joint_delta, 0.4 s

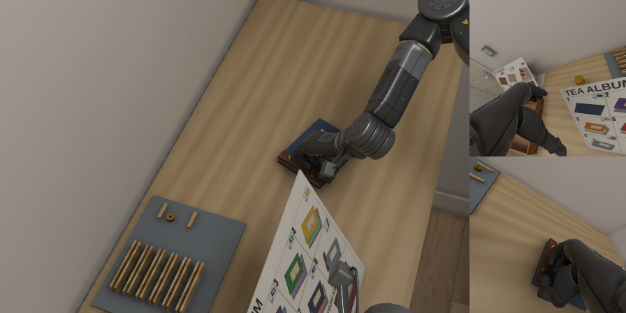R joints 104 78 -123 127 -140 82 -67, 392 -406 24, 1 0 -100, 62 -79 1, 11, tips 18 28 106, 18 65 108, 6 43 74, -10 40 66, -21 39 60. L joints 90 27 -45 86 50 -106 38, 587 170 318, 0 0 -100, -100 0 0, 96, tips 15 12 123, 21 -106 124, 4 -106 125, -13 -107 122, -28 -104 102. Torso joints 247. Base. Camera 649 405 1116, -6 -63 -78, -99 13 -2

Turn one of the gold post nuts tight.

R498505500501492492493499t500500500i499499500m500500500r500500500l500500500 B500500500
